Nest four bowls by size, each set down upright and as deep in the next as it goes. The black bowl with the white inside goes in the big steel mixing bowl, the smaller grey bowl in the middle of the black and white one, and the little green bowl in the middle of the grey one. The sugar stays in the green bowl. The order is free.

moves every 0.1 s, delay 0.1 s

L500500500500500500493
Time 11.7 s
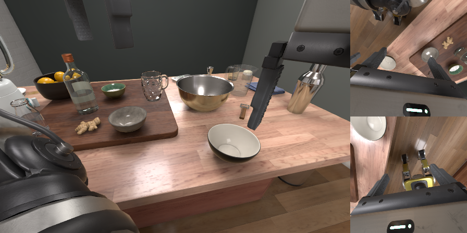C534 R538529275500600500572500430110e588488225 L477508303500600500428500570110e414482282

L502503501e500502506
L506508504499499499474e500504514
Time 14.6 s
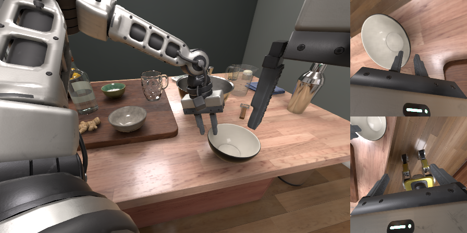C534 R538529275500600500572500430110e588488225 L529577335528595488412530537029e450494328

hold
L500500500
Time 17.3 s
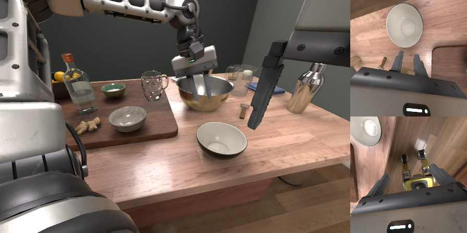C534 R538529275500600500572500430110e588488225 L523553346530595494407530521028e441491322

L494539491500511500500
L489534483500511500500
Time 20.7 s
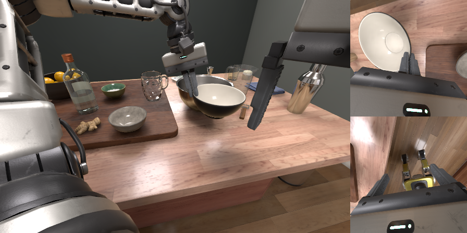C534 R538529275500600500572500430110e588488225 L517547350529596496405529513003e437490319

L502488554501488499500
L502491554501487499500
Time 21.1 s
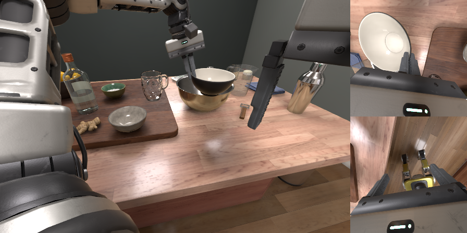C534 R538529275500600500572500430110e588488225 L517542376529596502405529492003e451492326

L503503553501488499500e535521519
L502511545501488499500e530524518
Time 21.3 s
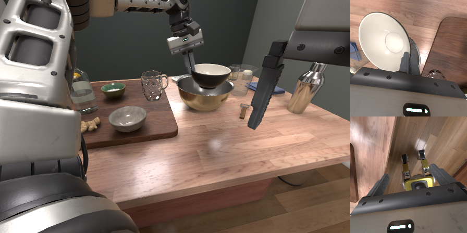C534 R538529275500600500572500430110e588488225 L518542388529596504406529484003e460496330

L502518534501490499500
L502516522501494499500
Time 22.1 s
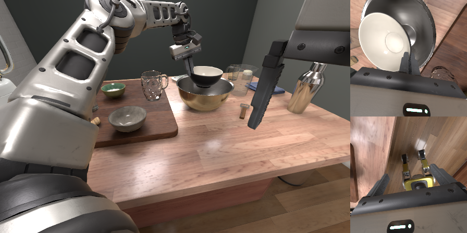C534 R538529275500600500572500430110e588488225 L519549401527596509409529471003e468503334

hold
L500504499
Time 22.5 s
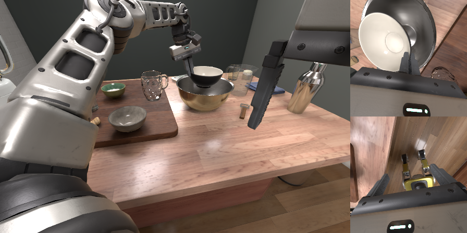C534 R538529275500600500572500430110e588488225 L519550401528596509409530471003e467503334

L499531499
L500538499
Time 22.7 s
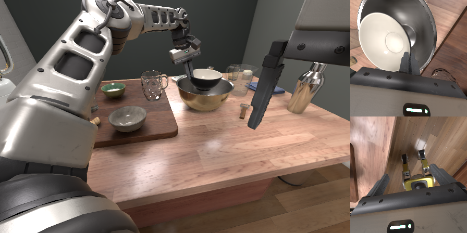C534 R538529275500600500572500430110e588488225 L519555401528596509409530471003e466504335

L500540499
L500534499
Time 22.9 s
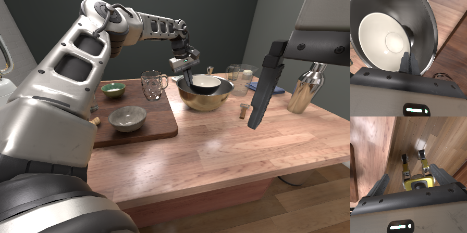C534 R538529275500600500572500430110e588488225 L519566401528596509409530471003e464508336

L500525500
L500516500
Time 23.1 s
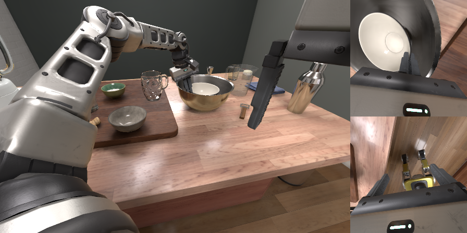C534 R538529275500600500572500430110e588488225 L519572401528596509409529471003e463509337

L500511499500500500512
L500505500
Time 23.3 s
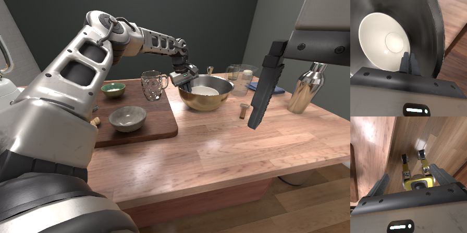C534 R538529275500600500572500430110e588488225 L519576401528596509409529471003e463510337

hold
hold
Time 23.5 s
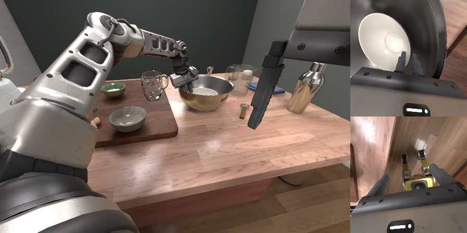C534 R538529275500600500572500430110e588488225 L519577401528596509409529471015e464511338

hold
hold
L498494499
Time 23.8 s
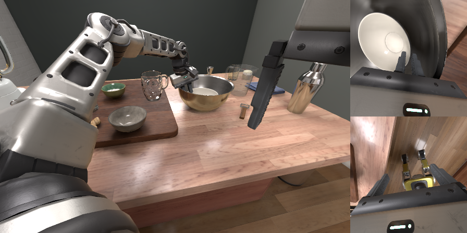C534 R538529275500600500572500430110e588488225 L519577401528596509409530471015e464511338

L496486498
L493474496498499500500
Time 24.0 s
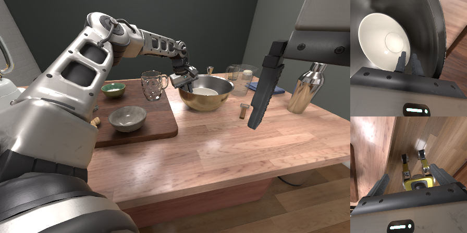C534 R538529275500600500572500430110e588488225 L519576401528596509409530471015e463510337

L492464493496497500503
L491455489493495501500
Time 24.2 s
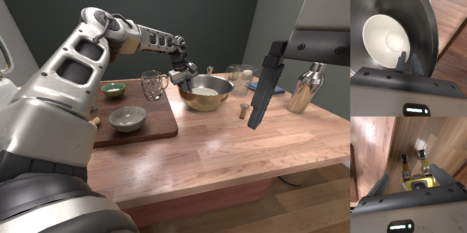C534 R538529275500600500572500430110e588488225 L517571400528596508409529470015e462508337

L488453483489493501517
L478465476487492500500
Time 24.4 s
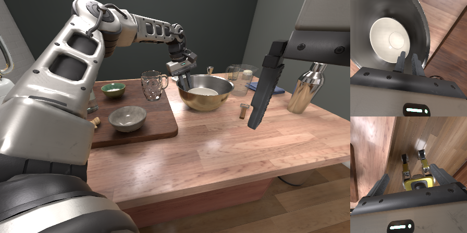C534 R538529275500600500572500430110e588488225 L515561398528596504410527465018e461504335

L467480471486491500519
L459494469486491499500
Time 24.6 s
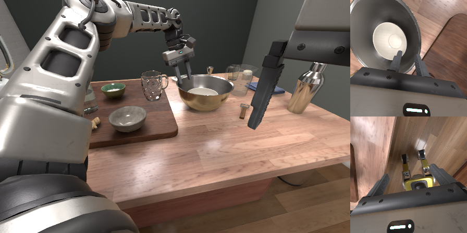C534 R538529275500600500572500430110e588488225 L511553393528596497413524457034e458501333

L456503468487491499511
L455508467488491499500
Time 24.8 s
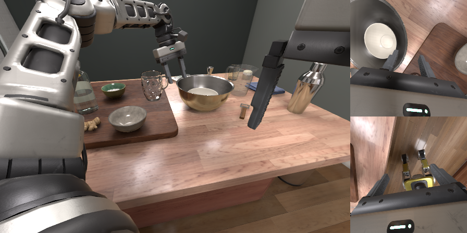C534 R538529275500600500572500430110e588488225 L500551385529595487417519447064e443500329

L456508467488491498503
L456508467488491497500
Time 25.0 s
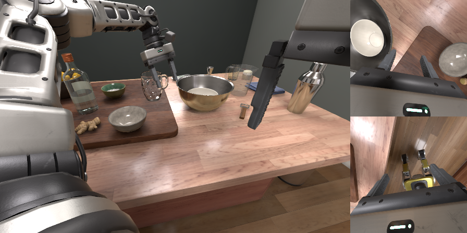C534 R538529275500600500572500430110e588488225 L493552379531594483420516442064e437501328

L458509469489492497500e451538486
L467508475491494498500e463540489
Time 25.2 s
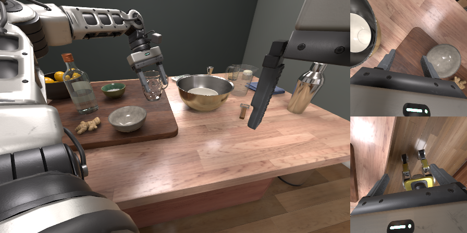C534 R538529275500600500572500430110e588488225 L483554372534591477425512435067e425507324

L477507482493495499500e476530491
L481506485494496499500e483516490
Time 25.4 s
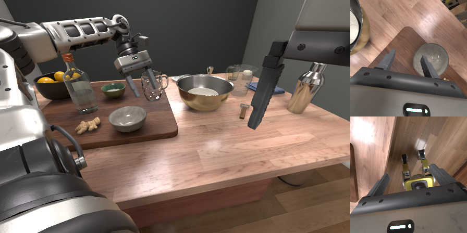C534 R538529275500600500572500430110e588488225 L476555367538589473428509431067e416516321

L482505485494496499500e486501486
L479509483494495498500e486485479
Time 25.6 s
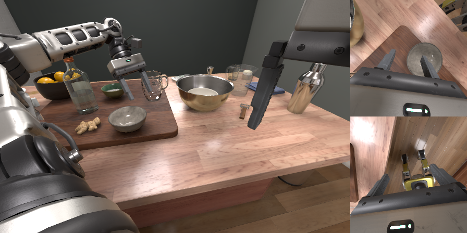C534 R538529275500600500572500430110e588488225 L471557363539587470431507428067e412520319

L473514481493494498500e486478474
L474515482493494498500
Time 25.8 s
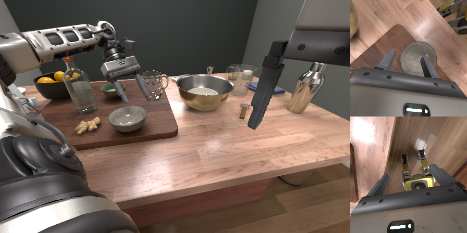C534 R538529275500600500572500430110e588488225 L467558360542585468434505425067e409517314

L482513488494496498500
L491508494497498499500
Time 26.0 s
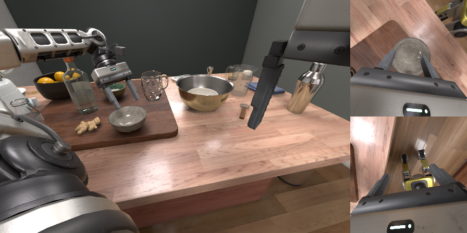C534 R538529275500600500572500430110e588488225 L461561356545582466437502422067e406513309

L497503497499499500500
hold
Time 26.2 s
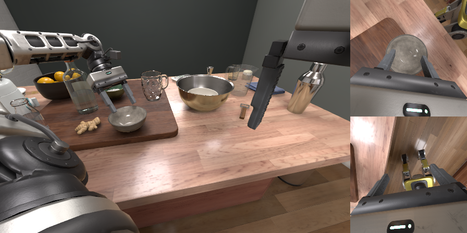C534 R538529275500600500572500430110e588488225 L459563354547581465439501421067e405512307

hold
hold
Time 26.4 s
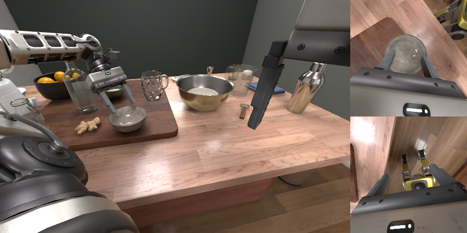C534 R538529275500600500572500430110e588488225 L459563354547581465439501421067e405512307

L501504500
L503509500
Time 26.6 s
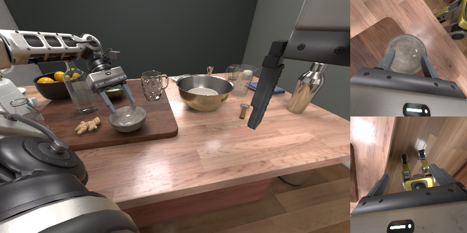C534 R538529275500600500572500430110e588488225 L459564354547581465439500421067e405512307

L505516499
L505520498499500500500
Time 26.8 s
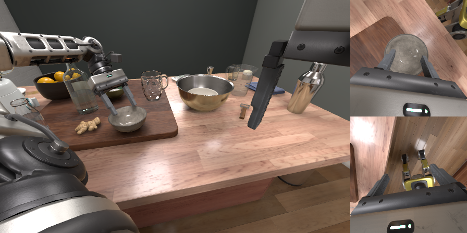C534 R538529275500600500572500430110e588488225 L460566354547581465439500421067e405513308

L504517497
L502511498500500500529
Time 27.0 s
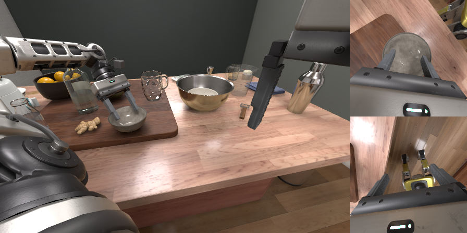C534 R538529275500600500572500430110e588488225 L461570353547581464439500421067e405514308

L501505499
hold
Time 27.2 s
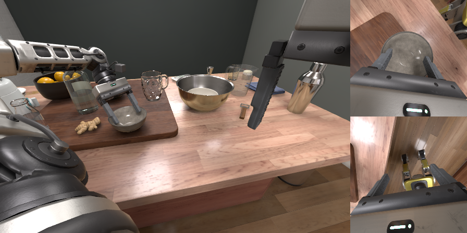C534 R538529275500600500572500430110e588488225 L461572353547581464439500421094e405514309

hold
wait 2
L500496500500500500503
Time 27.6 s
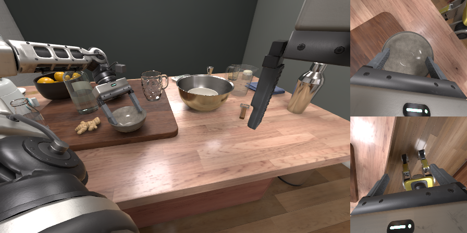C534 R538529275500600500572500430110e588488225 L461572353547581464439500421095e405514309

L501489500500499500500
L502478499500497500500
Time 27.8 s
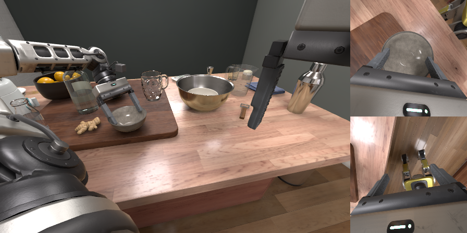C534 R538529275500600500572500430110e588488225 L461571353546581464439499421095e405514309

L505468498500495500500
L511460499501491500500
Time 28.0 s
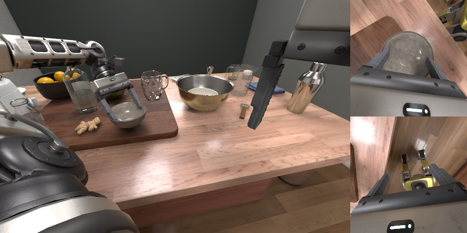C534 R538529275500600500572500430110e588488225 L462566353547581465441499419095e405513307

L518457502500487500500
L528465511500485500500e507489503
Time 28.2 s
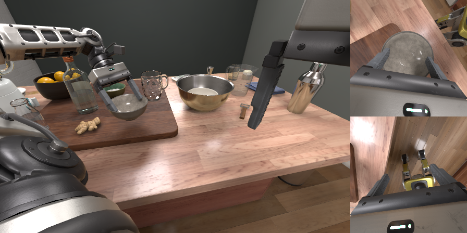C534 R538529275500600500572500430110e588488225 L466554353551581471450500413095e405509305

L536477523500484500500e513494515
L541485530500484499500e518499524
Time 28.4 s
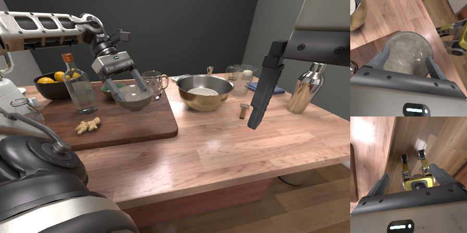C534 R538529275500600500572500430110e588488225 L472550356553581475458500409095e406508306

L541489533500485499500e522498525
L541491533500485499500e526491523
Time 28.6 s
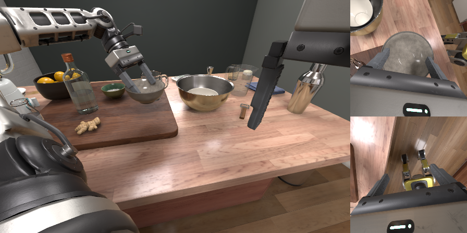C534 R538529275500600500572500430110e588488225 L481547362555581482469499405096e410507310

L541492534500485500500
L542493534501485500500
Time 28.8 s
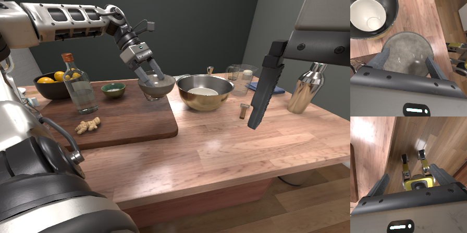C534 R538529275500600500572500430110e588488225 L492545372557581489483499402096e420503318

L542494534501485499500
L542495534501485499500
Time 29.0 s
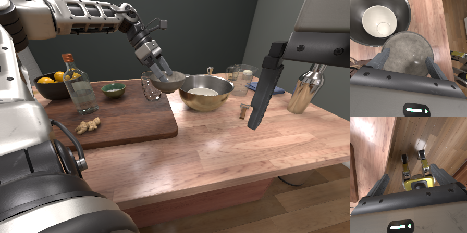C534 R538529275500600500572500430110e588488225 L499544377558581494491499400096e424501320

L541497534501485500500
L541498534501485500500
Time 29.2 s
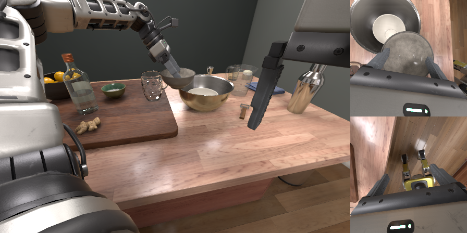C534 R538529275500600500572500430110e588488225 L510543386558581502505499400096e437497325

L541499534501485500500
L541503534501485500500
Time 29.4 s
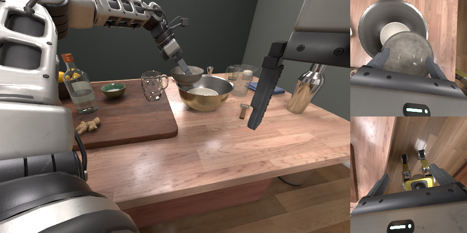C534 R538529275500600500572500430110e588488225 L517543391558581507513499401096e442496327

L539507532501486500500
L532512527501487499500e536512511
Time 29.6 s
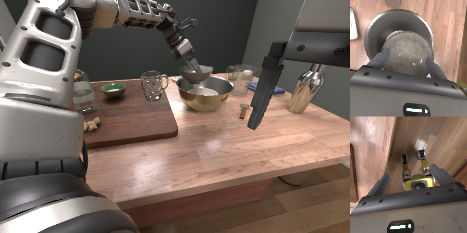C534 R538529275500600500572500430110e588488225 L526544398556581513524499403096e453496329

L524516521501489499500e526513508
L514514514502492500500e517509505
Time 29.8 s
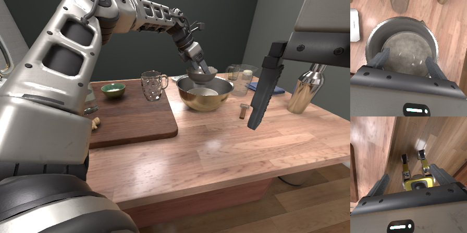C534 R538529275500600500572500430110e588488225 L533547403556581518533499406096e462499332

L508509508502495500500e510504503
L502503504501498500500
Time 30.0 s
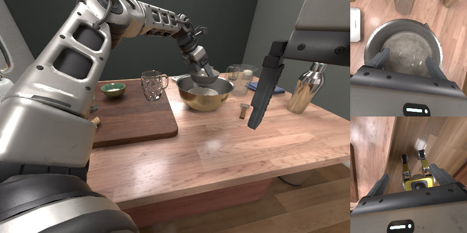C534 R538529275500600500572500430110e588487225 L536550406554581522538500407096e466501333

hold
L499500500
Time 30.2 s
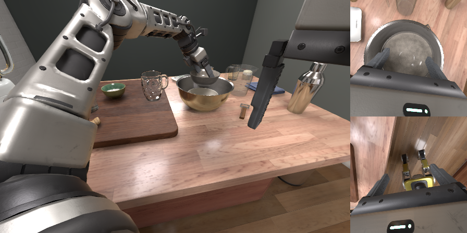C534 R538529275500600500572500430110e588488225 L536551406554581523539500408096e467501333

L500500500
hold
L500501500
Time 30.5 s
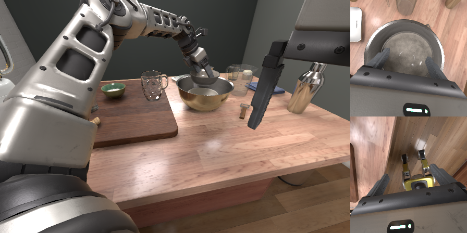C534 R538529275500600500572500430110e588488225 L536551407554581523538500408096e467501333

L500505500
L500512500
